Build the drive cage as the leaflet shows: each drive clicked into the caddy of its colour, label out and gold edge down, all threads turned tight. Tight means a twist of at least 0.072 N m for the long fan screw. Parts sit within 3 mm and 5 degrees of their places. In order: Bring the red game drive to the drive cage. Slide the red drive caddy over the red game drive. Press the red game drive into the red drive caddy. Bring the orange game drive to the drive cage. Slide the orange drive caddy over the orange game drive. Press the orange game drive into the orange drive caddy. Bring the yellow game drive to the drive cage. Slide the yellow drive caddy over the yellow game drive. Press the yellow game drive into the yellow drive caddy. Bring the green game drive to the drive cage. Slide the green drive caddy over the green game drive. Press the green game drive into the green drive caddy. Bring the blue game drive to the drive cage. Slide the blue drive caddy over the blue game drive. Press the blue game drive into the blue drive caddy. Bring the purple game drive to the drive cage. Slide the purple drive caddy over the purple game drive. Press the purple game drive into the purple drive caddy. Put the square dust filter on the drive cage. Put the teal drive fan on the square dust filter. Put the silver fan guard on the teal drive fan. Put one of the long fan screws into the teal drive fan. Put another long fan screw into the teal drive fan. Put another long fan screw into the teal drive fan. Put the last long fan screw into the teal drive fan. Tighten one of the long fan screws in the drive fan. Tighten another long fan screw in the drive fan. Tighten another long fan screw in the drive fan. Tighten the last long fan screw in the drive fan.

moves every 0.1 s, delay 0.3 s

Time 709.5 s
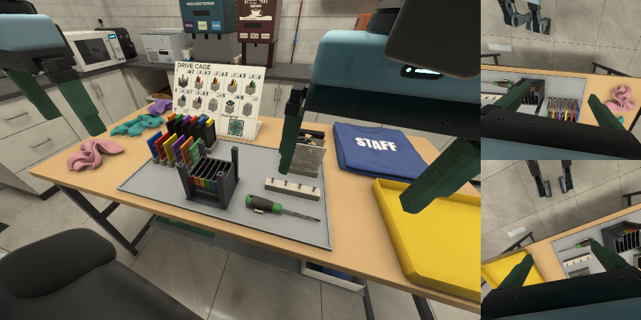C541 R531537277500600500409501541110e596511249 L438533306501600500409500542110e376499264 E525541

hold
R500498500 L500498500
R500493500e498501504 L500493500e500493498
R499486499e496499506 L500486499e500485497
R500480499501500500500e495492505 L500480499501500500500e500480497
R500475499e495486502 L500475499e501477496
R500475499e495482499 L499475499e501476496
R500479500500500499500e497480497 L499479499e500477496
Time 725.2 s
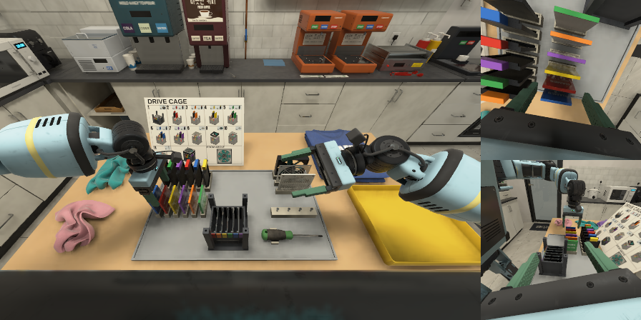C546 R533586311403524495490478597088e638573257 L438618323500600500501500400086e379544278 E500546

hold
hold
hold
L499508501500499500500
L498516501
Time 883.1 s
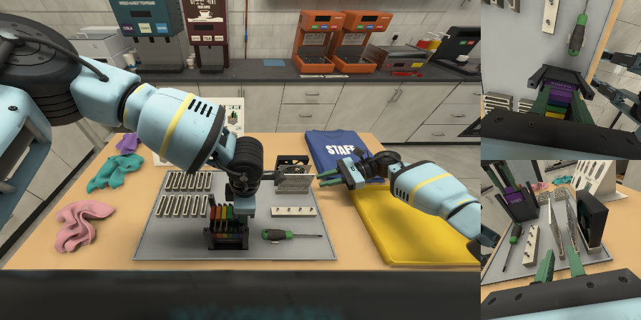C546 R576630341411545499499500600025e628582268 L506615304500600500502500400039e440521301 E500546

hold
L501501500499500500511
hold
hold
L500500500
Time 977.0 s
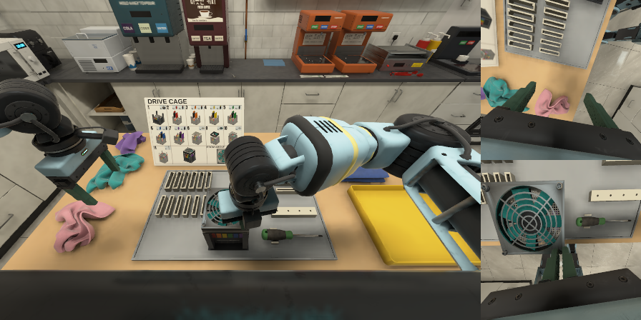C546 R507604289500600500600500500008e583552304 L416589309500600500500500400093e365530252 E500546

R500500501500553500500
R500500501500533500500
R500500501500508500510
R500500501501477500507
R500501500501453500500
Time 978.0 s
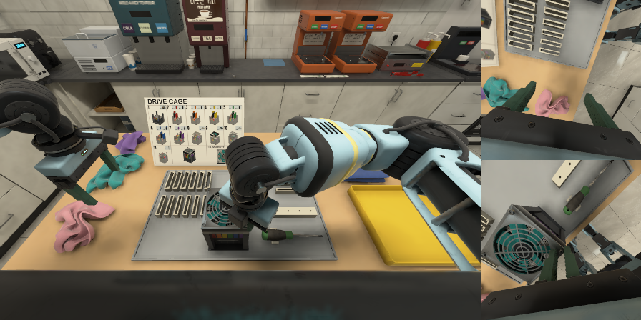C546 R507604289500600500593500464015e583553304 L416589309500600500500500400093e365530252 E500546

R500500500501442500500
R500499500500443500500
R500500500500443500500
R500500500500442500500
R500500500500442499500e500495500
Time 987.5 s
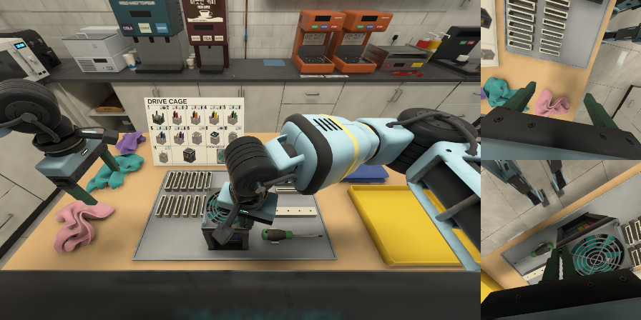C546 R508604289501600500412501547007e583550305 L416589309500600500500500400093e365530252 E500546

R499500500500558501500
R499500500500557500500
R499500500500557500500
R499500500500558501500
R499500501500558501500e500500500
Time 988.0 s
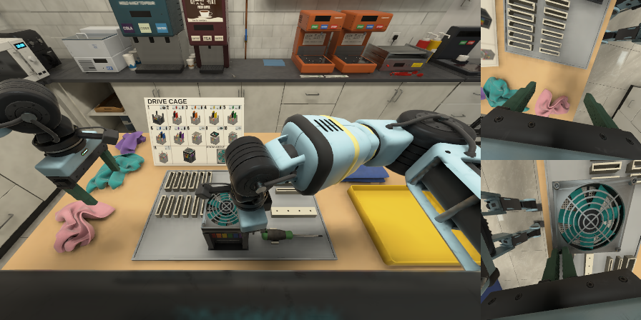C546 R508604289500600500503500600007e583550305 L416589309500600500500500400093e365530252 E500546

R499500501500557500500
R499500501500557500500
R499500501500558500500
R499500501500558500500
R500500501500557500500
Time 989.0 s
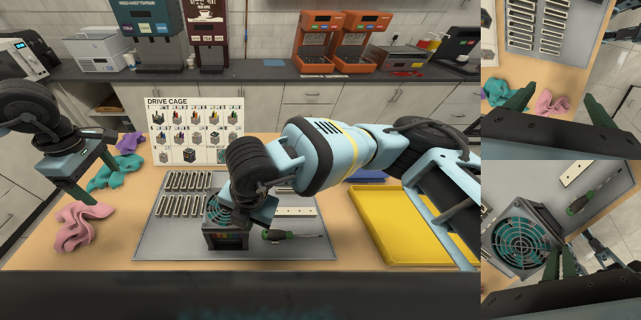C546 R507604289500600500572500431007e583553304 L416589309500600500500500400093e365530252 E500546

R500500501500478500508e501495500
R500500500500454500500
R500500499500444500500
R500501499500442500500
R500500500500442500500
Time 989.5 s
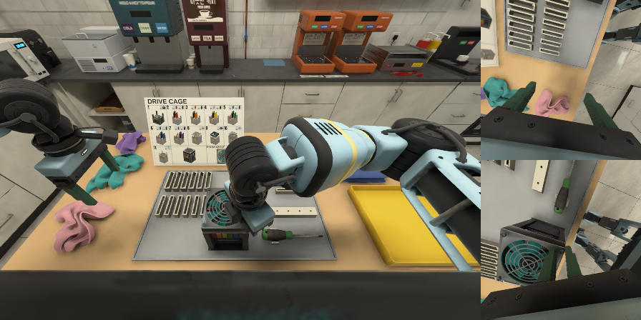C546 R507604289500600500569500427015e583553304 L416589309500600500500500400093e365530252 E500546

R500500500500442500500
R500500500501442500500e500494500
R500500500501443500500
R500500500500443500500
R500500500500442500500
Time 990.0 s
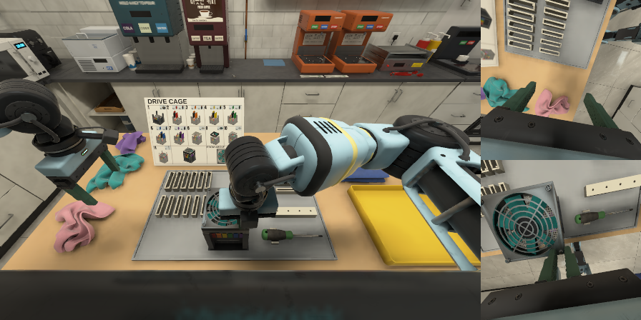C546 R507605289500600500596500529015e583551304 L416589309500600500500500400093e365530252 E500546

R500500500500442500500
R500500500500443500500
R500500500500443500500
R500499501500443500500e500495501
R500500500500442500500
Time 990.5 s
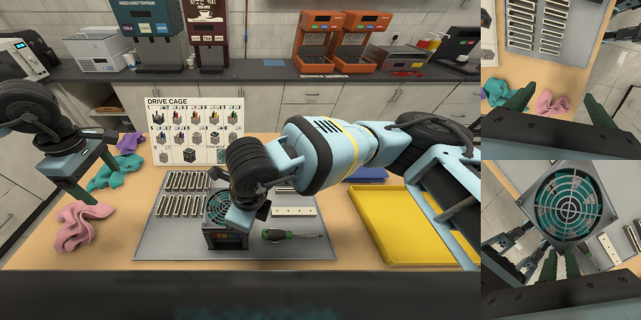C546 R507605289500600500517500598015e583551304 L416589310500600500500500400093e365530252 E500546

R500500500500442500500
R500499500500443500500
R500500500500443500500
R500500500500442500500e500496500
R500500500500442500500
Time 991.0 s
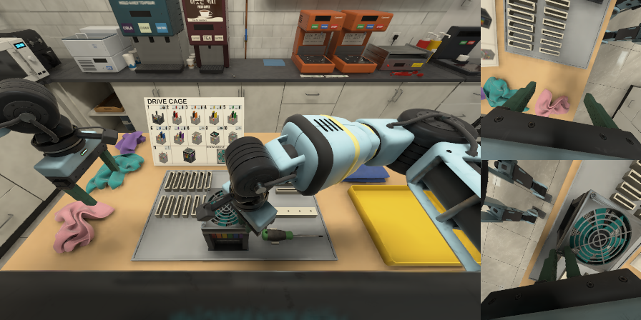C546 R507604289500600500420500560015e583549304 L416589309500600500500500400093e365530252 E500546

R500500500501443500500
R500501500500443500500
R500500500500442499500
R500500500500442500500e500496500
R500500500500442500500
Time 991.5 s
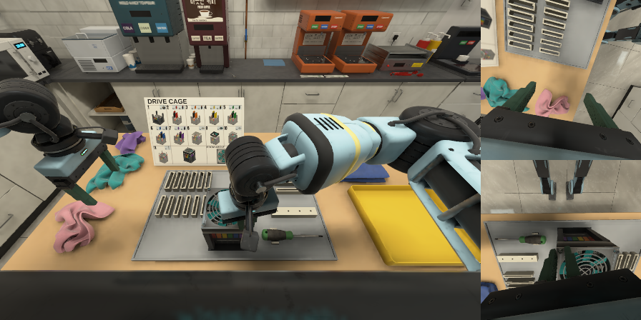C546 R507604289500600500410500456015e583548304 L416589309500600500500500400093e365530252 E500546

R501500500501447500500
R500500500501467500500
R500500500500489500500
hold
hold
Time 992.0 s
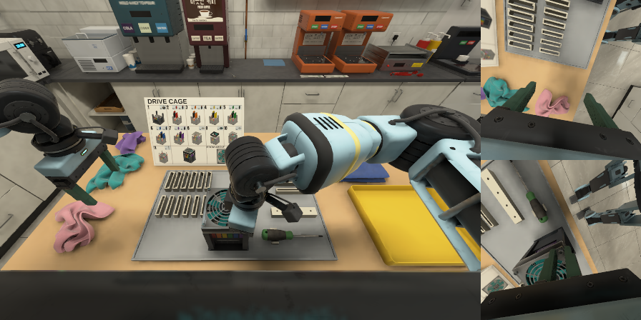C546 R508604289500600500491500400015e583547304 L416589309500600500500500400093e365530252 E500546

R500500500500525500485
R500500500500549500500
R500500500500557500500
R500500500500557500500
R500500500500557500500e500499500
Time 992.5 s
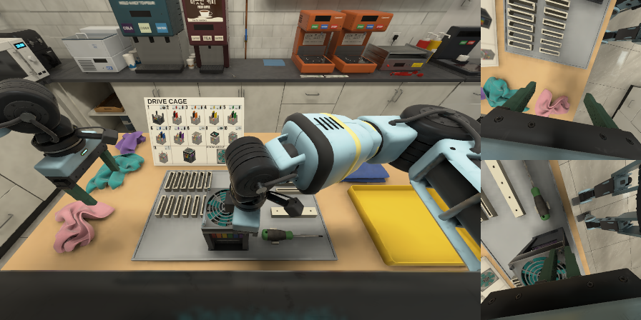C546 R507604289500600500470500405008e583548304 L416589309500600500500500400093e365530252 E500546

R500500500500558500500
R500500500500558500500
R500500500500557501500
R500500500500557501500
R500500500500558500500
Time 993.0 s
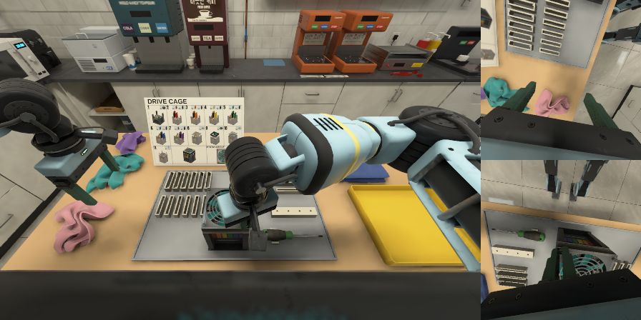C546 R508604289500600500401500483008e583548305 L416589309500600500500500400093e365530252 E500546

R500500500500558500500
R499500500500557500500e500499500
R499500500500557501500
R499500500500557501500
R500500500500557500500
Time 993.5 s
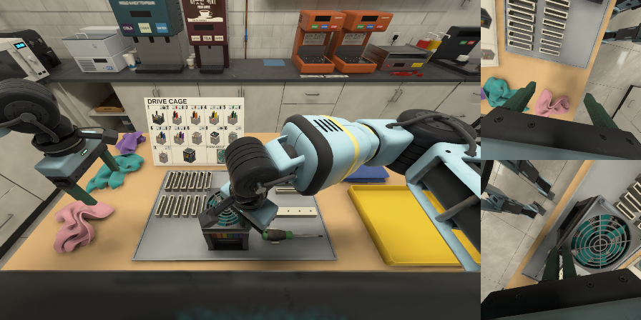C546 R508604289500600500441500580008e583549304 L416589309500600500500500400093e365530252 E500546

R500500500500558500500
R500500500500558500500
R499500500500557501500
R499500500500557501500e500500500
R499500500500558500500
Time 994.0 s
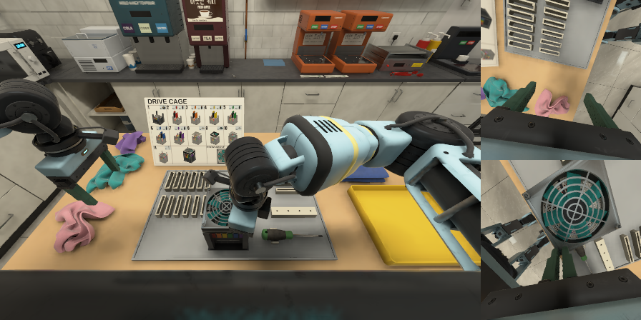C546 R508605289500600500545500589008e583551304 L416589309500600500500500400093e365530252 E500546

R500500500500558500500
R500500500500557500500
R500500500500557500500
R500500500500558501500
R500500500500558501500
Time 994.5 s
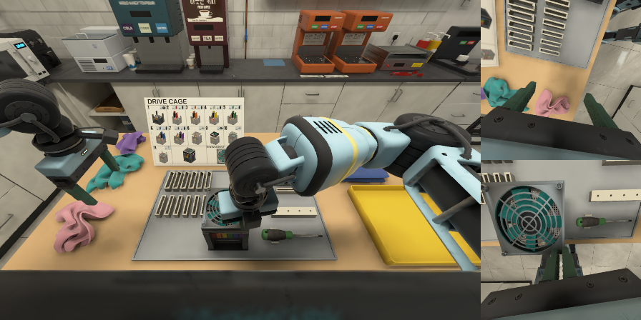C546 R508605289500600500600500500008e583552304 L416589309500600500500500400093e365530252 E500546

R500500500500553500500
R500500500500533500500
R500500500499508500510
R500500500500477500507e500495501
R500500500500453500500
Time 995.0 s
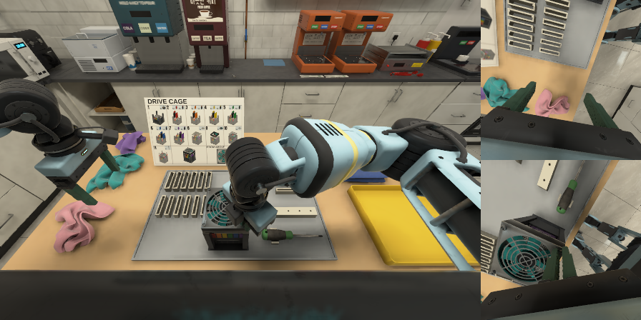C546 R508605289500600500550500413008e583554304 L416589309500600500500500400093e365530252 E500546

R500500500500444500500
R500500500500443500500
R500500500500443500500
R500500500500443500500
R500500500501442500500e500494500
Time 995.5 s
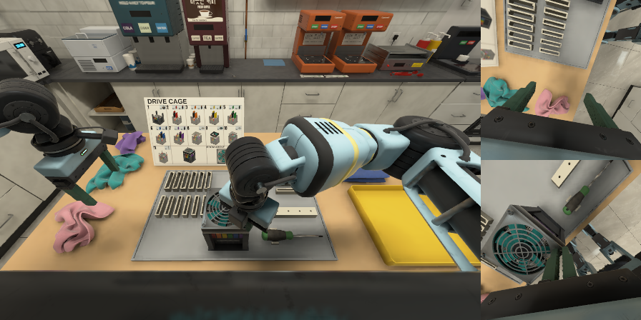C546 R507604289500600500593500464015e583552304 L416589309500600500500500400093e365530252 E500546

R500500500501442500500
R500500500500443500500
R500501500500443500500
R500500501500442500500
R500500501500442500500
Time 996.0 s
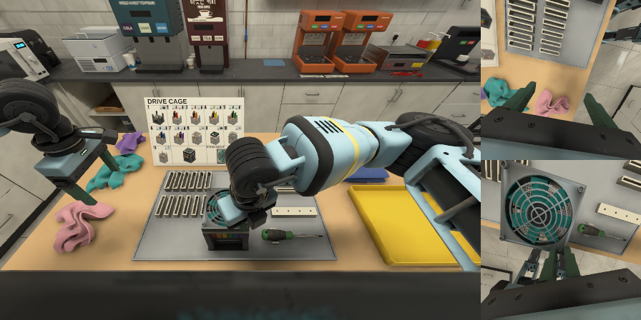C546 R507604289500600500574500567015e583551304 L416589309500600500500500400093e365530252 E500546

R500500500500443500500e500495500
R500500500500443500500
R500500500500442500500
R500501499500442500500
R500500500500443500500
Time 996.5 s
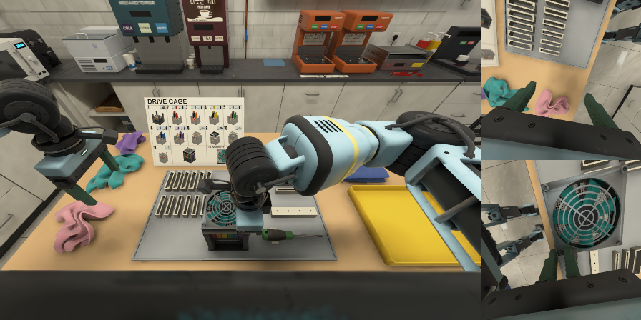C546 R508605289500600500474500597015e583549304 L416589309500600500500500400093e365530252 E500546

R500500500500443500500
R500500500500443500500e500495500
R500500500500442500500
R500500500501442500500
R500500500500443500500
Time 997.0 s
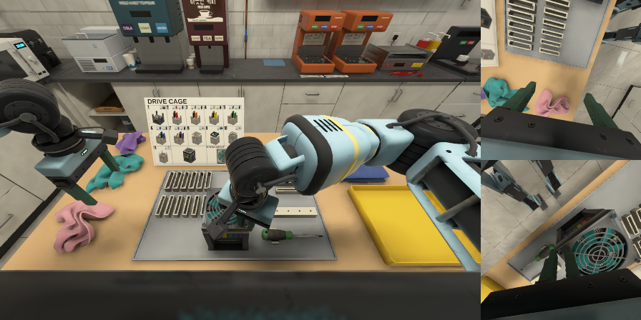C546 R507605289500600500402500520015e583549304 L416589309500600500500500400093e365530252 E500546

R500500500500443500500
R500500500500443500500
R500500500500442500500e499496500
R500500500501446500500
R500500500501467500500
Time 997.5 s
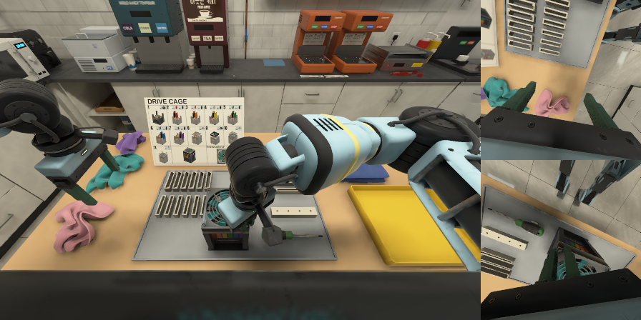C546 R507605289500600500438500422015e583548304 L416589309500600500500500400093e365530252 E500546

R500501500500489500500
hold
hold
R500500500500500500486
hold
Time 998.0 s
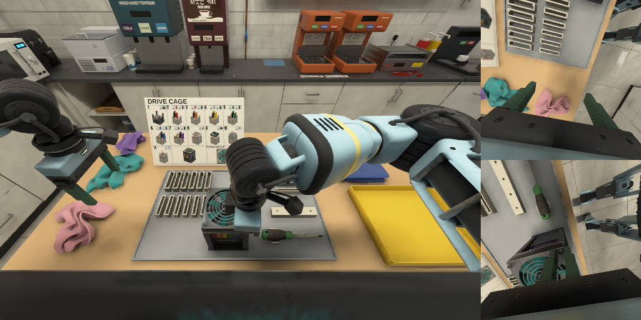C546 R507605289500600500496500400015e583547304 L416589309500600500500500400093e365530252 E500546

hold
hold
R500500500500504500500
R500501500500525500500
R500501500500547500500
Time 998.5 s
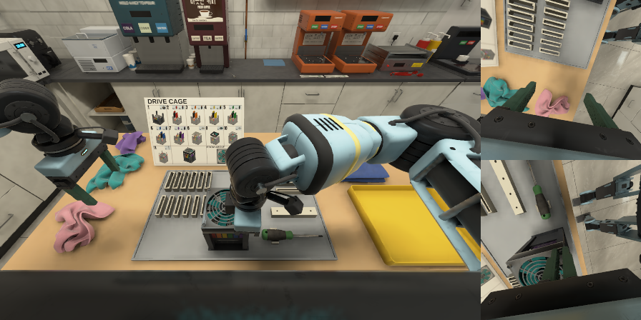C546 R507605289500600500496500400008e583547304 L416589309500600500500500400093e365530252 E500546

R500501500500556500500
R500501500500557500500
R500501500500557500500
R500501500500558500500e500500500
R500501500500558500500
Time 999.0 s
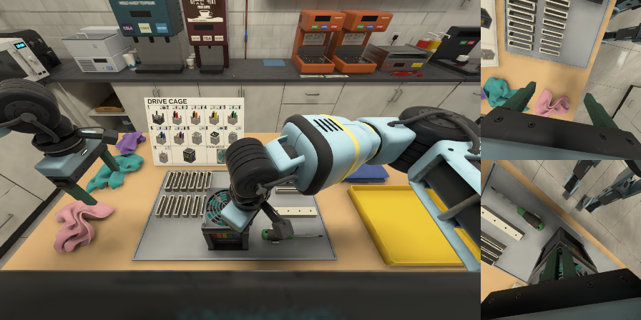C546 R507605289500600500425500434008e583548305 L416589309500600500500500400093e365530252 E500546

R500501500500558500500
R500501500500558501500
R500501500500558500500
R500501500500558500500
R499501500500557500500e500500500
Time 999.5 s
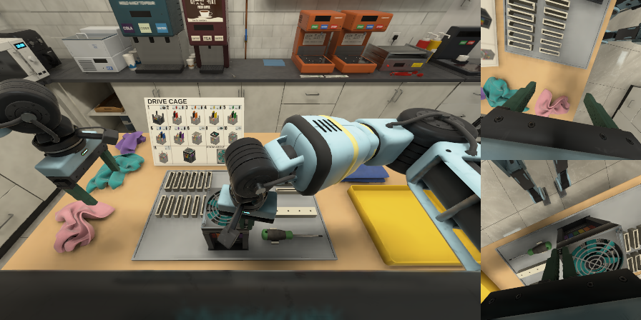C546 R507605289500600500407500537008e583549304 L416589309500600500501500400093e365530252 E500546

R499501500500557500500
R499501500500558500500
R499501500500558500500
R500501500500558500500
R500501500500558500500
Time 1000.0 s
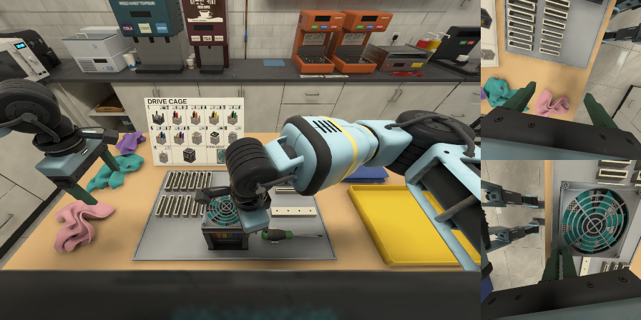C546 R507605289500600500491500600008e583550305 L416589310500600500500500400093e365530252 E500546

R499501500500557500500
R499501500500557500500
R499501500500558500500
R500501500500558500500e500501500
R500501500500558500500
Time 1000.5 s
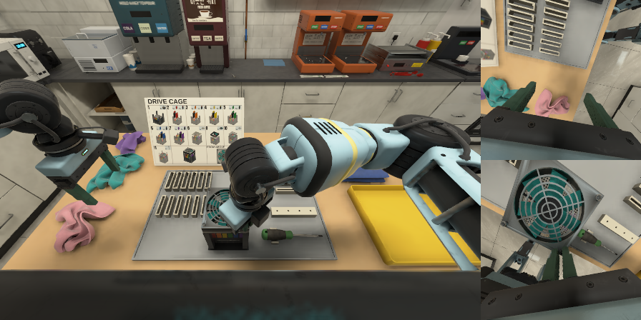C546 R507605289500600500585500553008e583553304 L416589310500600500500500400093e365530252 E500546

R500501500500558500500
R500501500500557500500
R500501500500558500500
R500501500500554500500
R500501500500533500500
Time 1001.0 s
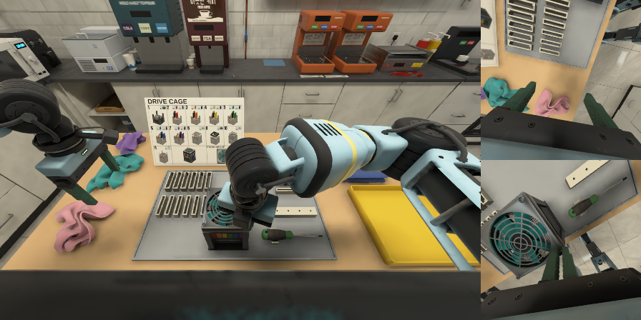C546 R507605289500600500586500448008e583554304 L416589309500600500500500400093e365530252 E500546

R500501500500512500500
hold
hold
R500501500500499500510
R500501500500499500507
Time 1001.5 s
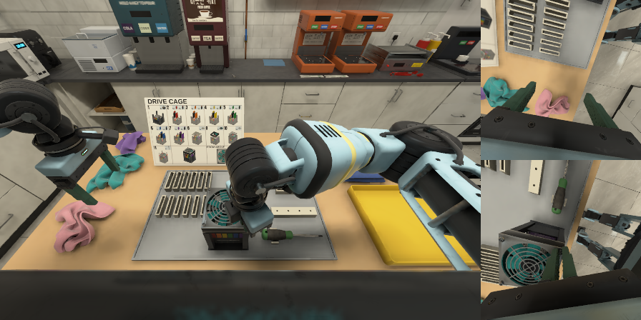C546 R507605289500600500548500412008e583555304 L416589310500600500500500400093e365530252 E500546

R500501500500496500500
R500501500500476500500
R500501500500454500500
R500501501500445500500e500494501
R500501501500444500500
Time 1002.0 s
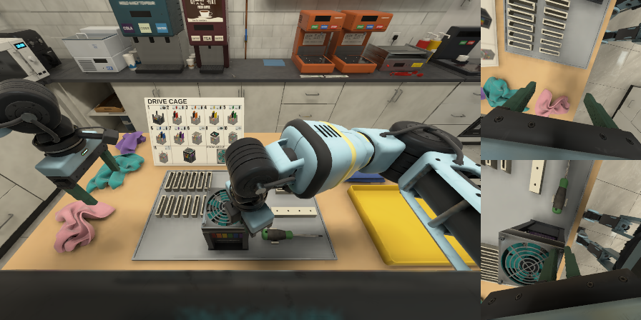C546 R507605289500600500561500421015e583555304 L416589310500600500501500400093e365530252 E500546

R500501501500444500500
R499501499500444500500
R499501499500444500500
R500501499500443500500
R500501499500443500500e501495500
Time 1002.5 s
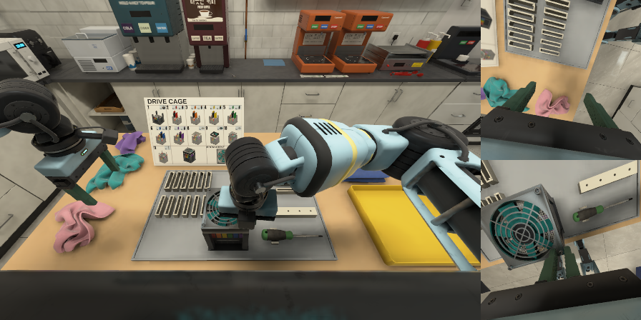C546 R507605289500600500599500514015e583553304 L416589309500600500500500400093e365530252 E500546

R500501499500444500500
R500501500500444500500
R500501500500448500500
R500501501500468500500
R500501500500489500500
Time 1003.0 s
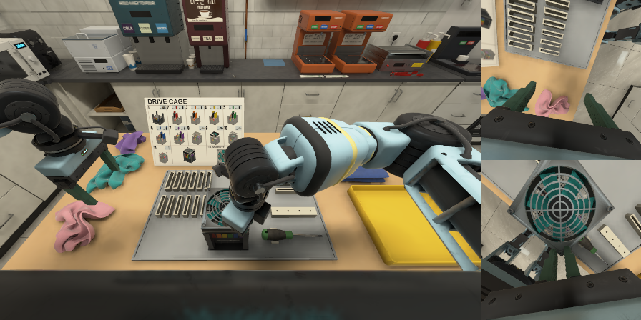C546 R507605289500600500534500594015e583551305 L416589309500600500500500400093e365530252 E500546

hold
hold
R500501500500500500485
hold
hold
hold
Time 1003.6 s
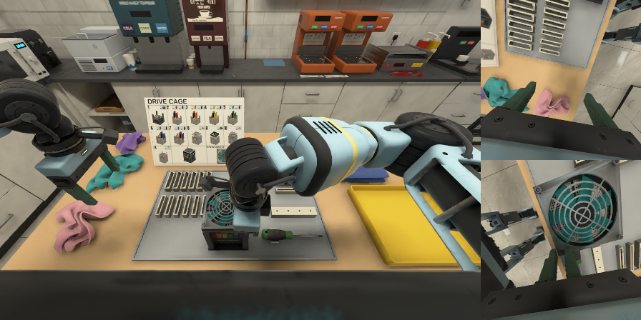C546 R507605289500600500506500600015e583551304 L416589309500600500500500400093e365530252 E500546

R500501500500514500500
R500501500500536500500
R500501500500552500500
R500501500500557500500e500500500
R500501500500557500500
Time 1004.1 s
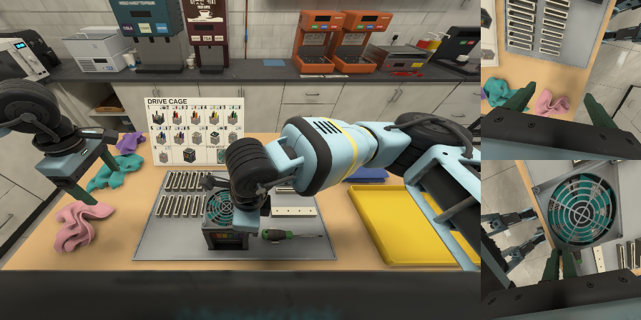C546 R507605289500600500521500598008e583551304 L416589309500600500500500400093e365530252 E500546

R500501500500557500500
R500501500500557500500
R499501501500557500500
R500501501500557500500
R500501501500557500500
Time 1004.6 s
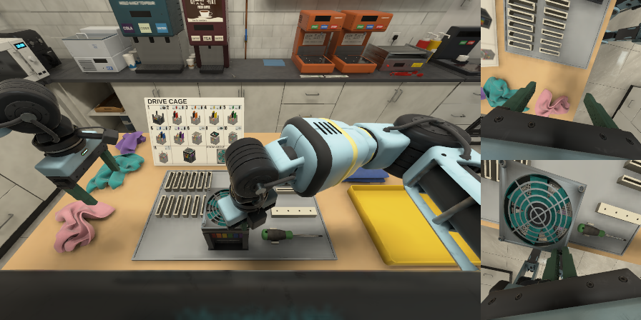C546 R508605289500600500595500530008e583552304 L416589309500600500501500400093e365530252 E500546

R500501501500557500500
R500501500500556500500
R499501500500543500500e500501500
R500501500500521500500
hold
